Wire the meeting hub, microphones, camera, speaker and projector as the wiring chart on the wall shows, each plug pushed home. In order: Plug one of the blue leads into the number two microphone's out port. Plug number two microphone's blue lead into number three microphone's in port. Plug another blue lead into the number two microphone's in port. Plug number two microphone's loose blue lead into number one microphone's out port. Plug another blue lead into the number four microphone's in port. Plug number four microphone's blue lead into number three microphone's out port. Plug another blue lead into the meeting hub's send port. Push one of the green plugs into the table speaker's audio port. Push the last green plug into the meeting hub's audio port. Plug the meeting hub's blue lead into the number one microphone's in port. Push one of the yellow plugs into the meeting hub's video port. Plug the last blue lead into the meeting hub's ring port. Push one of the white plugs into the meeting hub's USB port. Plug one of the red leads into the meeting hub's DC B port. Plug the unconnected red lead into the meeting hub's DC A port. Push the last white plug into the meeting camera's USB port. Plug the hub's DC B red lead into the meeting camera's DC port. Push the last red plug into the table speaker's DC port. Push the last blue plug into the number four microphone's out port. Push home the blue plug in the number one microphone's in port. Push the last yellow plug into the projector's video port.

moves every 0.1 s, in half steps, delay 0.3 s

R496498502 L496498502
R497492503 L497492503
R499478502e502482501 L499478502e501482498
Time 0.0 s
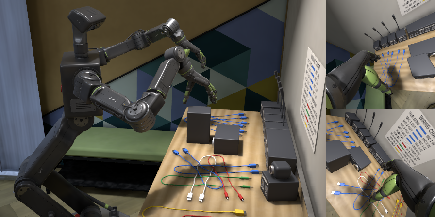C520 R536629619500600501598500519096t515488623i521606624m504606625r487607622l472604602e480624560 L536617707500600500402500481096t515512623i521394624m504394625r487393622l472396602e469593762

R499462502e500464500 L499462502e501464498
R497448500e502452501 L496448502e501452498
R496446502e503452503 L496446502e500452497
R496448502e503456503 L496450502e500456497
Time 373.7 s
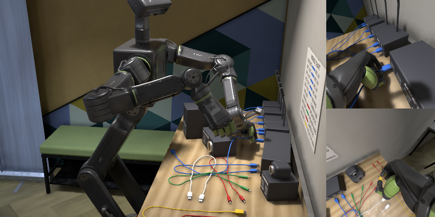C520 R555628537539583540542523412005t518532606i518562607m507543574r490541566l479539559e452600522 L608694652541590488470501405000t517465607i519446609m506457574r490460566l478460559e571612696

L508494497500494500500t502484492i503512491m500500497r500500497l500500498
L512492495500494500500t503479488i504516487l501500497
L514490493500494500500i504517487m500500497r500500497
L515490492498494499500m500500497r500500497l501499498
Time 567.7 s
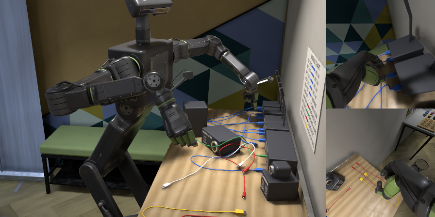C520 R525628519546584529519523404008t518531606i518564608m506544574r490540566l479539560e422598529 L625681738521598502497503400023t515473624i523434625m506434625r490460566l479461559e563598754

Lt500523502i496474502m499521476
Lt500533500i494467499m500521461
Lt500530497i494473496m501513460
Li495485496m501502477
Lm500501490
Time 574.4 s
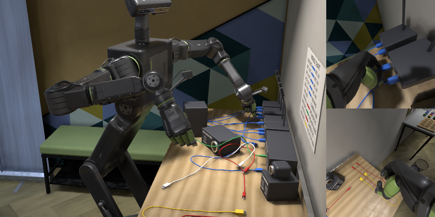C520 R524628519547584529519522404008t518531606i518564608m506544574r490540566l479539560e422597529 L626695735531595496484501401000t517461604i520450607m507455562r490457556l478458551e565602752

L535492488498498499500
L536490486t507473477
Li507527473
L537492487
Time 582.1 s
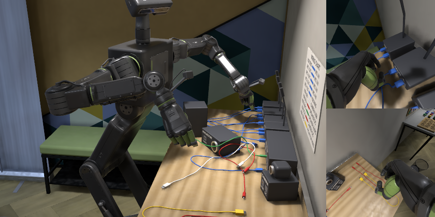C520 R525628519546584529519523404008t518531606i518564608m506544574r490540566l479539560e422597529 L622684733532595495480501402005t518467606i518438608m506457574r490459566l479461560e559599758

L489486467
L483478443
L477474422t500503499
L474474408t500501498
L472476404e549494450
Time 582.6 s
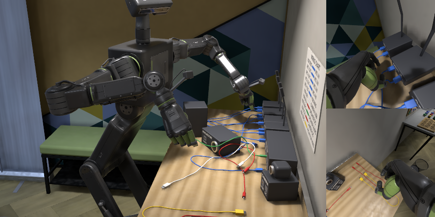C520 R525628519546584529519523404008t518531606i518564608m506544574r490540566l479539560e422597529 L621682729532595495480501402017t517476608i517430608m506457574r490459566l479461560e560599757

L472482401
L473486403
L474492408
L474496420
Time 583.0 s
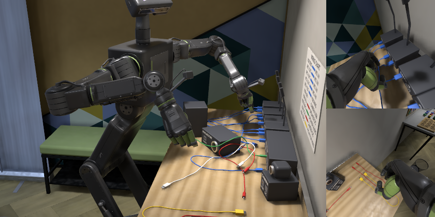C520 R525628519546584529519523404008t518531606i518564608m506544574r490540566l479539560e422598529 L615677709532595495480502402020t517477606i517429608m506457574r490459566l479461560e568598749

L481498439
L489498461
L493498483500498500500
hold
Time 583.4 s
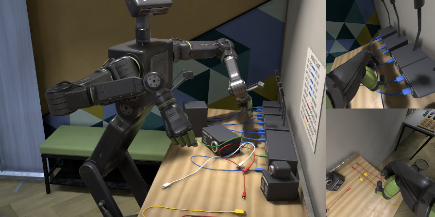C520 R525628518546584529519523404008t518531606i518564608m506544574r490540566l479539560e422598529 L610676690532595495480502402020t517477606i517429608m506457574r490459566l479461560e578600735

L499500502
hold
hold
hold
B501498497
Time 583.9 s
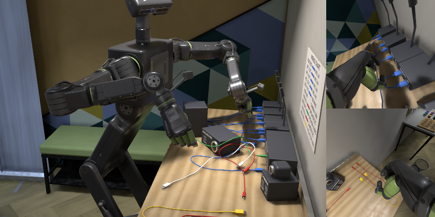C520 R525628518546584529519523404008t518531606i518564608m506544574r490540566l479539560e422598529 L609676686532595496481502402020t517477606i517429608m506457574r490459566l479461560e580601730

B504492487
B508483473
B512474458
B515466447
B518460436
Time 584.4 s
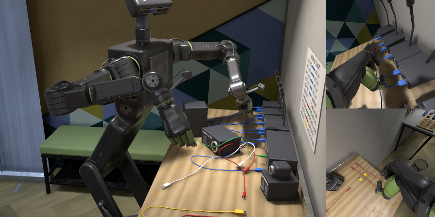C520 R523628517547584528517522404008t518531606i518564608m506544574r490540566l479539560e420598529 L610676684532595495479501402020t517477606i517429608m506457574r490459566l479461560e581601727

B519455430
B520454427
B520454427
B519456429
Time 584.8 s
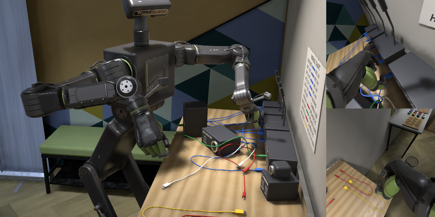C520 R501628496550584521503522403008t518531606i518564608m506544574r490540566l479539560e400598524 L612676647531595490465502406020t517477606i517429608m506457574r490459566l479461560e590601695

B517458434
B515463442
B513471453
B510479466
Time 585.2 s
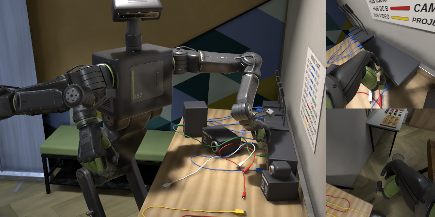C520 R464628472554584510482523404008t518531606i518564608m506544574r490540566l479539560e372598521 L605676596528595484446502416020t517477606i517429608m506457574r490459566l479461560e594601648

L506500508 B506488480
hold
hold
hold
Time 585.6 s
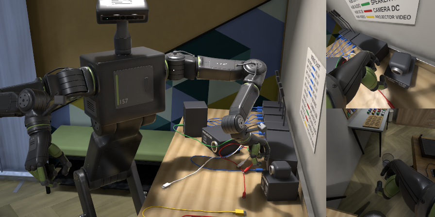C520 R436629461555583502468523408008t518531606i518564608m506544574r490540566l479539560e353598523 L593675563526595480434502425020t517477606i517429608m506457574r490459566l479461560e591601617

hold
hold
hold
hold
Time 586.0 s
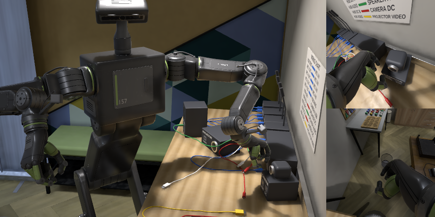C520 R435628462555584501467522408008t518531606i518564608m506544574r490540566l479539560e352598523 L593676562525595479433502426020t517477606i517429608m506457574r490459566l479461560e591601615

hold
hold
hold
L488502490
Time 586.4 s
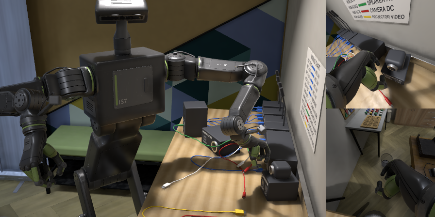C520 R434628461555584501467523408008t518531606i518564608m506544574r490540566l479539560e351598523 L593676561525595480433502426020t517477606i517429608m506457574r490459566l479461560e591601614

L474506475
L454510458
L439514445
L430518434e470508400
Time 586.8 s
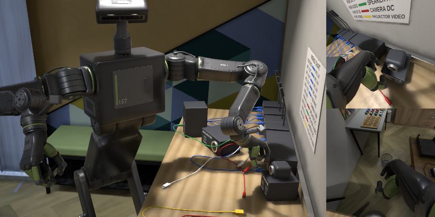C520 R434628461555584501467523408008t518531606i518564608m506544574r490540566l479539560e351598523 L592676561525595479433502426020t517477606i517429608m506457574r490459566l479461560e590601613

L427520431500498500500e463502396
L426518430e453500396
L429520433e450506409
L433524437499500502500e446516419
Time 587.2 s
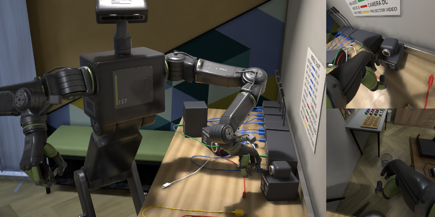C520 R434628461555584501467523408008t518531606i518564608m506544574r490540566l479539560e351598523 L580679549525595480433502426020t517477606i517429608m506457574r490459566l479461560e586604596

L444532449e450528438
L465534470
L486528488
L497518500
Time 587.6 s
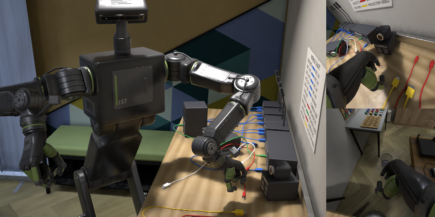C520 R434628461555584501467523408008t518531606i518564608m506544574r490540566l479539560e351598523 L565684534526595480434502425020t517477606i517429608m506457574r490459566l479461560e575606576

hold
hold
hold
hold
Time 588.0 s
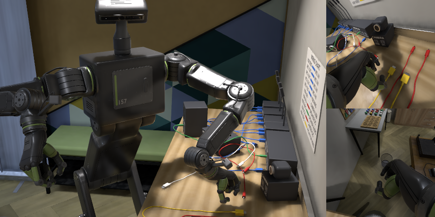C520 R434628461555584501467523408008t518531606i518564608m506544574r490540566l479539560e351598523 L560690530525595480434502425020t517477606i517429608m506457574r490459566l479461560e570610571

L502498501
L502496501
L503488503
L504480501
L506486500498498499500
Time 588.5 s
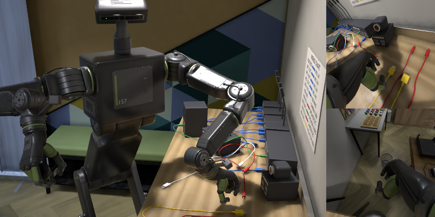C520 R434628461555584501467523408008t518531606i518564608m506544574r490540566l479539560e351598523 L560690530525595480434502425020t517477606i517429608m506457574r490459566l479461560e570610571

L506498500
L503510503
L500514503
L500510503
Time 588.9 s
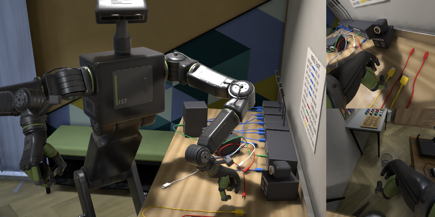C520 R434628461555584501467523408008t518531606i518564608m506544574r490540566l479539560e351598523 L561688529526594479434502424020t517477606i517429608m506457574r490459566l479461560e571609572

hold
hold
hold
hold
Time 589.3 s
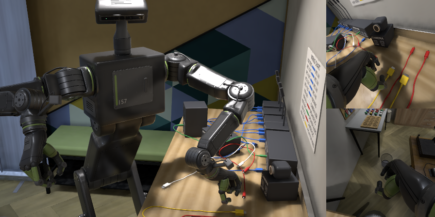C520 R434628461555584501467523408008t518531606i518564608m506544574r490540566l479539560e351598523 L561690529526594479434502424020t517477606i517429608m506457574r490459566l479461560e570610571

hold
hold
L503498503
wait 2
L500498503
hold
L502500501t499503500i499497500
L510508495
L519520487502502501500t500502500
L524532484
L523538486500502500500
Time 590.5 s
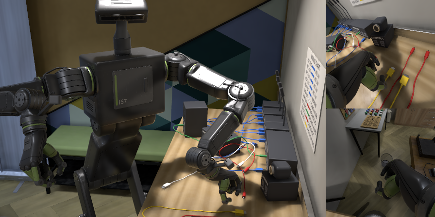C520 R434628461555584501467523408008t518531606i518564608m506544574r490540566l479539560e351598523 L561690529526594479435502424020t517478606i517428608m506457574r490459566l479461560e570610572

L513534491
L505528497499498502500
L500518503500484500500
L499508502500468500500
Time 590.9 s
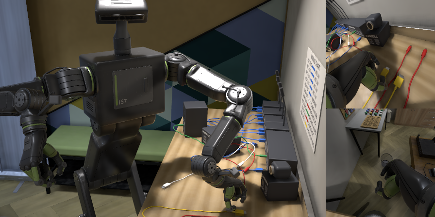C520 R434628461555584501467523408008t518531606i518564608m506544574r490540566l479539560e351598523 L566697526525595480434502425024t517480606i516426608m506457574r490459566l479461560e568614570

L497502500500454500500
L497500500500448500500
L497500500500448500500
L500500500499450502500
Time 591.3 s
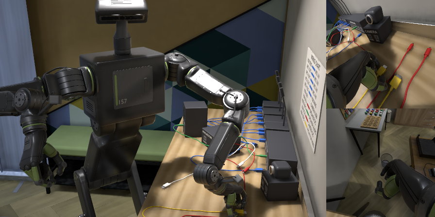C520 R434628461555584501467523408008t518531606i518564608m506544574r490540566l479539560e351598523 L566701525528595483443502418024t517480606i516426608m506457574r490459566l479461560e565618569

L499502502499462502500
L499504502500474500500
L500504503500488500500
L503502503500496500500
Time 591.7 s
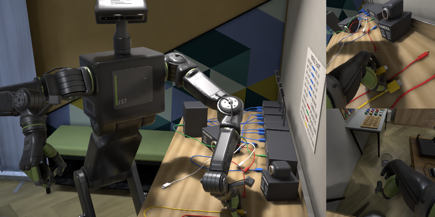C520 R434628461555584501467523408008t518531606i518564608m506544574r490540566l479539560e351598523 L566702525532595495478502403024t517480606i516426608m506457574r490459566l479461560e560622565

L503502503
Lt500501501
hold
hold
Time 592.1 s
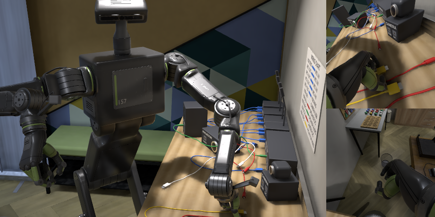C520 R434628461555584501467523408008t518531606i518564608m506544574r490540566l479539560e351598523 L566702525532595498490502401023t516480606i516426608m506457574r490459566l479461560e557623564

hold
L503502503t501497501i501505500
hold
L506502502t501496501i501505500
Lt501496500i500505500
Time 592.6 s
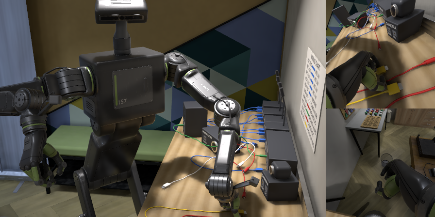C520 R434628461555584501467523408008t518531606i518564608m506544574r490540566l479539560e352598523 L566702525532595498490502401023t516479606i516426608m506457574r490459566l479461560e557623564

Li500505500
Lt501497500i501505500
Lt501497500i501505500
Lt501496500i501505500
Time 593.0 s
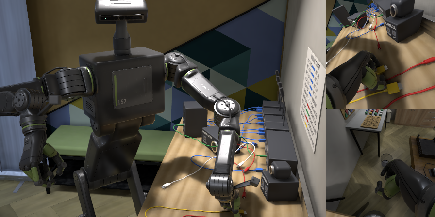C520 R434628461555584501467523408008t518531606i518564608m506544574r490540566l479539560e351598523 L566702525532595498490501401017t517476606i517433608m506457574r490459566l479461560e557623564

L502502504t500496500i500505500
Lt500496500i500505500
Lt500497499i500503498
Lt501490497i502510495m500500498r500500498l500500498
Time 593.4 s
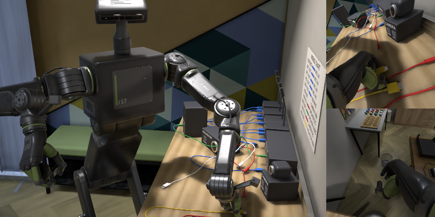C520 R434628461555584501467523408008t518531606i518564608m506544574r490540566l479539560e351598523 L567702525532595498490502400010t518473606i518439608m506457574r490459566l479461560e557623564

Lt501484493i503516490m500500497r500500497
Lt501482492i503518489m500500497l501500497
Li503518489m500500497r500500497
Li501519489m500500497r500500497l501499498
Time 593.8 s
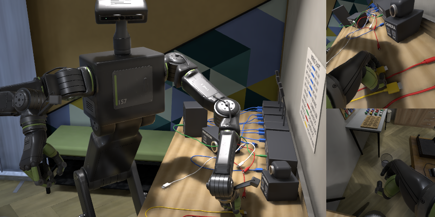C520 R434628461555584501467523408008t518531606i518564608m506544574r490540566l479539560e351598523 L567702525532595498490502400008t518471606i518439608m506457573r490459565l479461559e557623564

Lt501483491m500500497l500500498
Lm500500497r500500497l500500498
L502502504
L503486508t501482490i504520488m500500497r500499497l500499498
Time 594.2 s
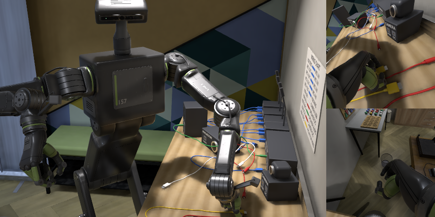C520 R434628461555584501467523408008t518531606i518564608m506544574r490540566l479539560e351598523 L567702525532595498490502400007t518470607i518439609m506457569r490459561l479460556e557623564

L507468517500500500500
L519446533499496502500t501484491i503518489m500500497r500499498l500499498e550456525
L531432550500494503500t501489494i503514492m500499498r499499498l500499498e562434532
L540432567500490503500t500491495i501512493e567426545
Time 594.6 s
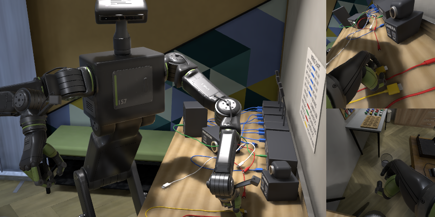C520 R434628461555584501467523408008t518531606i518564608m506544574r490540566l479539560e351598523 L567700526532595499490502401007t518470607i518439609m506456566r490459558l479460553e558622564

L544440578502490504500t501489494i500514492m500499499r499499499l500499499e562426551
L547450589502490504500t501487494i501516491r500499499e560440565
L545458595502492504500t501486492i504517490e557456581
L543470600503494505500t501484491i504519488e550470586
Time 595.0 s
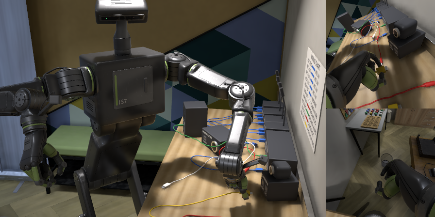C520 R434628461555584501467523408008t518531606i518564608m506544574r490540566l479539560e351598524 L574688537531595500496501400008t518470607i518439610m506456563r490458556l478459551e571610572

L540480601503498505500t501482490i503520487
L539490602503500505500
L534498604502502504500t500486493i504517491
L533504605502506504500t500488494i503515492r500499500
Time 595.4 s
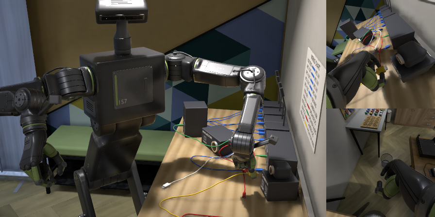C520 R434628461555584501467523408008t518531606i518564608m506544574r490540566l479539560e351598524 L583680557528596503500503400008t519470607i518439609m506455563r490457556l478458551e583599589

L532510607503506505500t499492495i502512494
L530512606505506504500
L529512604503508503500
L530512606502510501500
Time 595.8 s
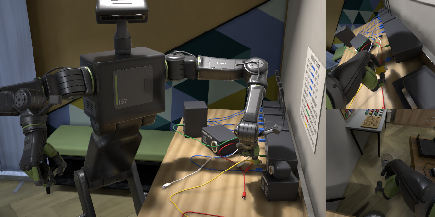C520 R434628461555584501467523408008t518531606i518564608m506544574r490540566l479539560e351598524 L590680579524597503497504400008t518470607i520439610m506455563r490457556l478458551e590597610

L530512606502508501500
L530512603501508498500
L532512604501510496500e468512607
L532510604498512490500e458512609
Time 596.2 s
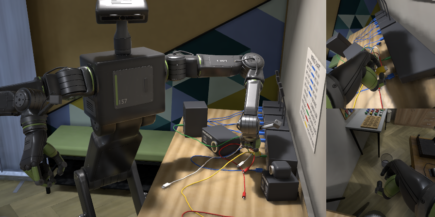C520 R434628461555584501467523408008t518531606i518564608m506544574r490540566l479539560e351598523 L597683601522597503491505401008t518470607i518439610m506455563r490457556l478458551e591597632

L531512601498512487500
L527524585498512487500t500490495i503514492
L519538564496510489500t500491495i503513493
L510540535t499490494i503514492
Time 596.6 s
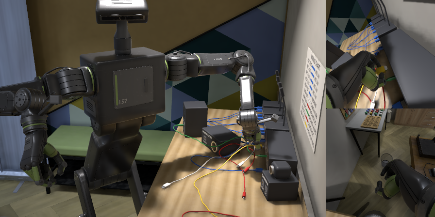C520 R435628461555584501467523408008t518531606i518564608m506544574r490540566l479539560e352598523 L604686623526597501484505401008t518470607i518439610m506455563r490457556l478458551e585599655

L502534513500502497500t500488494i503515491
L500518500t500487493i502517490
L499506502t500491495i499512493
Lt502492496i495511494
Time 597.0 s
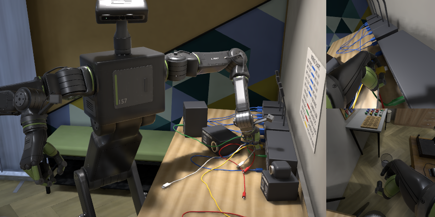C520 R434628461555584501467522408008t518531606i518564608m506544574r490540566l479539560e352598523 L608693634532595497478505403008t517470607i519439610m506455563r490457556l478458551e580599665

L499498502
hold
hold
hold
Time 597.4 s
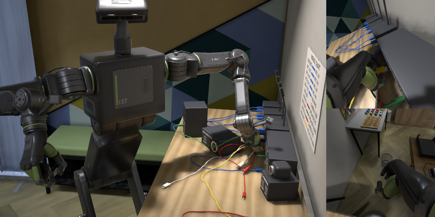C520 R434628461555584501467523408008t518531606i518564608m506544574r490540566l479539560e352598523 L608695634532595498478505403008t516470608i519439610m506455563r490457556l478458551e581599663

hold
hold
L498498499
hold
hold
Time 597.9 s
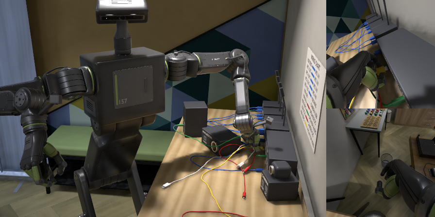C520 R434628461555584501467523408008t518531606i518564608m506544574r490540566l479539560e352598523 L608695634532595498478505403008t517470608i518439610m506455563r490457556l478458551e581599663

hold
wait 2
L501494496503494497500t502487493i503516491
L501488493507488495500t502484492i503518489
L500490494t502484491
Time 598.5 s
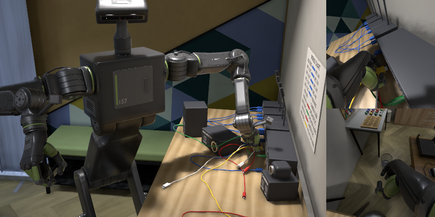C520 R434628461555584501467523408008t518531606i518564608m506544574r490540566l479539560e352598523 L608695634532595498478505403008t517470608i518439610m506455563r490457556l478458551e581599663

L500494497503496500500
L500498500t501484491
hold
hold
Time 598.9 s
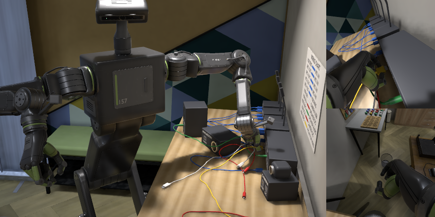C520 R434628461555584501467523408008t518531606i518564608m506544574r490540566l479539560e352598523 L608693633534594502483508402008t518470608i518439610m506455563r490457556l478458551e582600660

hold
hold
hold
L502498501
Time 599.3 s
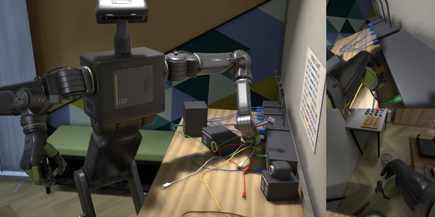C520 R434628461555584501467523408008t518531606i518564608m506544574r490540566l479539560e352598523 L608693633534594503484509402008t518470608i519439610m506455563r490457556l478458551e583600659

L504498501
L508498499
L508498499
L507498498
L507498498t501482490i503520487
L507498498t502479488i504523485
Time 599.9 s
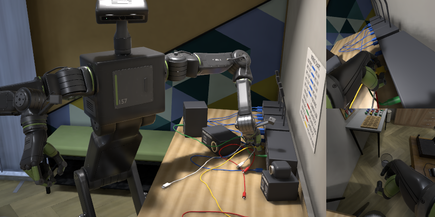C520 R434628461555584501467523408008t518531606i518564608m506544574r490540566l479539560e352598523 L609693633534594503484509402008t518470608i519439610m506455563r490457556l478458551e583600659

Lt503476486i505525482
Lt504474483i506527479
Lt505471480i507529476
Lt505469478i508531473
